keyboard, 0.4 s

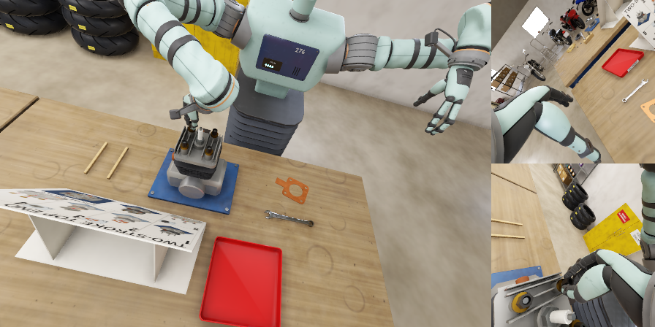R -55 435 431, 2 100 -4, -43 5 90, 5, tips 13 29 104, 20 49 105, 5 45 105. L 501 268 408, 0 100 0, 15 0 99, 81, tips 13 10 103, 18 -89 104, 3 -90 105. Base. Camera 665, 17 79 59, 98 -20 0

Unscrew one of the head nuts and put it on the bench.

R> i1 q46 j1 x5 index 0 -1 0 middle 0 -1 0
